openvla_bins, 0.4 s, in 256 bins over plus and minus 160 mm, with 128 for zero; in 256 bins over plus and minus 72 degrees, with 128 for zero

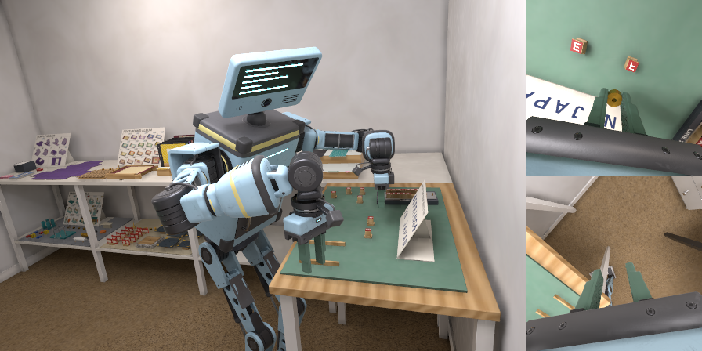R 109 189 791, 12 95 29, -74 28 -62, 36. L 431 101 1326, 11 95 28, 25 -30 92, 20. Base. Camera 633, -11 -95 -29

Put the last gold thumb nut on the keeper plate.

128 128 128 128 128 128 83 202 103 177 119 48 105 1 128 128 128
